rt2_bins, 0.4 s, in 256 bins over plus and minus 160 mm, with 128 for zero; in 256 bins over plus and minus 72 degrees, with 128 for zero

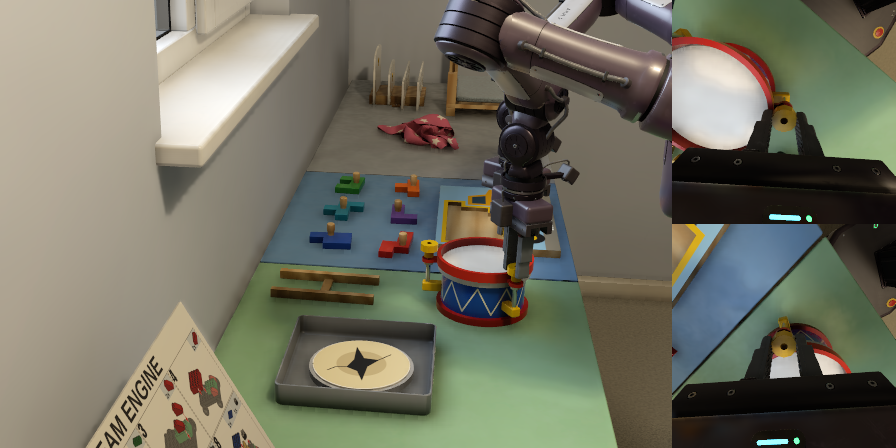R 385 -158 111, 0 1 -100, -91 40 0, 27. L 342 0 113, 0 0 -100, -69 73 0, 27. Base. Camera 59 1449 745, 35 -86 -36, -92 -38 1

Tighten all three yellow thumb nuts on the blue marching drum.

0 128 128 128 128 128 59 255 128 128 128 128 128 43 255 128 128 128
